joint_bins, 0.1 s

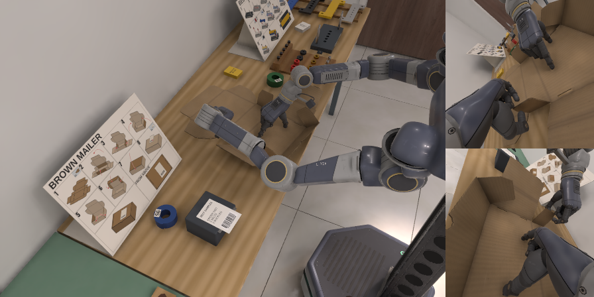R joints 27 63 -82 73 77 -54 -26, 549 -15 12, 1 1 -100, 43 90 1, 74, tips 15 -15 121, 16 104 124, 6 43 74, -10 40 66, -22 39 59. L joints 19 70 -57 32 94 -69 -87, 679 125 56, 23 -9 -97, -12 99 -12, 12, tips 17 -28 106, 17 -67 108, 6 -43 74, -10 -40 66, -21 -39 59. Torso joints 513. Base. Camera 66 928 1063, 41 -54 -74, -80 -59 -2

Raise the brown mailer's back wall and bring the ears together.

128 128 128 128 128 128 128 157 128 128 128 128 128 128 128 128 128 128 128 128 128 128 128 128 128 128 128 128 128 128 33 128 128 128 128 128 128 128 128 128 128 128 128 128 128 128 128 128 128 128
